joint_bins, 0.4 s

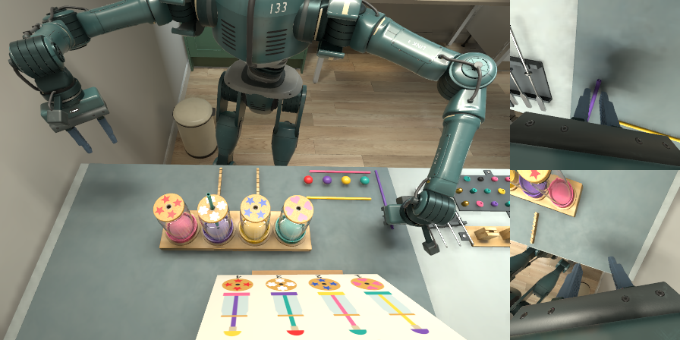R joints 77 58 -60 101 87 -99 -5, 482 -288 234, 12 13 -98, 71 -70 0, 48. L joints 90 66 -117 77 -84 81 -156, 403 491 34, -28 5 -96, 23 -97 -12, 18. Torso joints 416. Base. Camera 770 156 726, -52 -11 -84, -24 97 2

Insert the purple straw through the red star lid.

128 128 128 128 128 128 128 111 125 126 128 125 129 126 127 0 128 128 128 128
